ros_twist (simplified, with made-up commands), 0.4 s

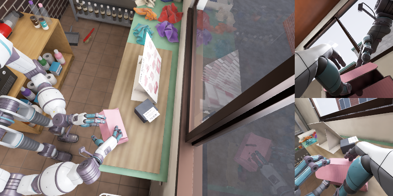R 555 14 960, -39 63 -67, 85 52 -1, 119, tips 21 -13 152, 30 129 154, 6 130 154. L 515 73 960, 95 15 -28, -27 -6 -96, 58, tips 21 -19 153, 30 -97 154, 6 -98 154. Base. Camera 730 -200 1949, 3 44 -90, 98 16 11

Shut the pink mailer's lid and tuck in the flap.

right_twist: {linear: {x: -0.009, y: -0.006, z: -0.011}, angular: {x: 0.01, y: -0.02, z: 0.00}}
right_gripper: {position: 0.119}
right_thumb: {thumb_x: 0.000, thumb_y: 0.000, thumb_z: 0.000}
right_index: {index_x: 0.000, index_y: 0.000, index_z: 0.000}
right_middle: {middle_x: 0.000, middle_y: -0.003, middle_z: -0.001}
left_twist: {linear: {x: -0.025, y: -0.014, z: 0.029}, angular: {x: 0.00, y: 0.00, z: 0.00}}
left_gripper: {position: 0.058}
left_thumb: {thumb_x: 0.000, thumb_y: 0.000, thumb_z: 0.000}
left_index: {index_x: 0.000, index_y: 0.000, index_z: 0.000}
left_middle: {middle_x: 0.000, middle_y: 0.000, middle_z: 0.000}
cmd_vel: {linear: {x: 0.000, y: 0.000}, angular: {z: 0.000}}
